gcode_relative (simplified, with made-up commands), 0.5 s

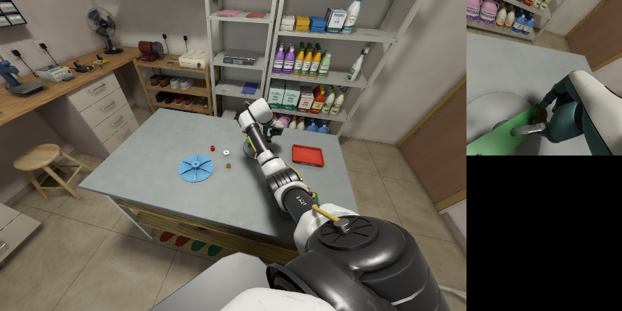R 512 -555 921, -1 0 -100, 6 -100 0, 10, tips 15 29 125, 15 64 126, 7 43 74, -10 40 66, -22 39 60. Base. Head -33 45. Camera 76 -49 1460, 57 -38 -73, -54 -84 1

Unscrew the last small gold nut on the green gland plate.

G91 G1 X0.2 Y-0.2 Z-0.8 A0.2 B-0.2 C56.5 S0.0
M100 (thumb) 1.3 14.9 -5.3
M100 (index) 2.9 -15.5 -6.0
M100 (middle) 0.1 0.1 -4.8
M100 (ring) 0.0 0.2 -4.1
M100 (little) 1.0 0.0 -4.9
